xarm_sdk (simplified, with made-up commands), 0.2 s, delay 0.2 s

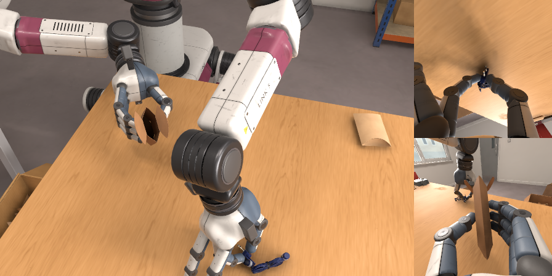R 608 208 117, 82 54 -18, 55 -84 0, 20, tips 0 -20 145, 23 18 147, 0 18 147, -23 18 147. L 767 433 33, -2 27 -96, -81 57 17, 7, tips 0 14 145, 23 -102 129, 0 -11 147, -23 -102 129. Camera 1081 456 643, -66 -18 -73, -27 96 0
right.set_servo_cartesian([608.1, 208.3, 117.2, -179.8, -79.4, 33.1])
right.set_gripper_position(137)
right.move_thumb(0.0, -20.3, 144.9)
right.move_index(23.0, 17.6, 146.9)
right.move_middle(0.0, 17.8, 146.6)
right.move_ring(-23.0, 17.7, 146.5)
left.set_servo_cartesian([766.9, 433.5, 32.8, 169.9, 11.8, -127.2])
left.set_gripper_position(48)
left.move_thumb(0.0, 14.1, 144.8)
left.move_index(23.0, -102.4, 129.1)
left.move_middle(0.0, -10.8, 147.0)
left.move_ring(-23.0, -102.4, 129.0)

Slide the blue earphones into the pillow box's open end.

right.set_gripper_position(38)
right.move_thumb(0.0, -13.9, 143.0)
right.move_index(23.0, 12.7, 145.5)
right.move_middle(0.0, 14.2, 145.6)
right.move_ring(-23.0, 13.8, 145.5)
left.set_servo_cartesian([767.1, 433.6, 32.9, 169.9, 11.8, -127.2])
left.set_gripper_position(0)
left.move_thumb(0.0, 9.0, 142.8)
left.move_index(23.0, -96.9, 133.6)
left.move_middle(0.0, -2.7, 143.2)
left.move_ring(-23.0, -96.4, 134.1)
